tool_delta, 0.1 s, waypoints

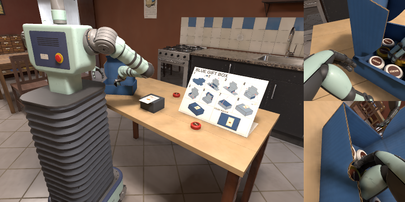R -263 521 1381, 4 100 8, -66 -4 75, 49, tips 14 8 105, 17 70 105, 3 69 106. L -431 440 1464, 35 79 -50, -62 -21 -76, 64, tips 13 -1 105, 18 -78 105, 3 -78 105. Base. Camera 545, 0 41 91, 100 -1 0

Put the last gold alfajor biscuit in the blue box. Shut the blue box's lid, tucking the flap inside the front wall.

R500500505500500499485t500517498i499488499m501494499 L482456494494535477501t500501500i500500500m500500500 B500500500
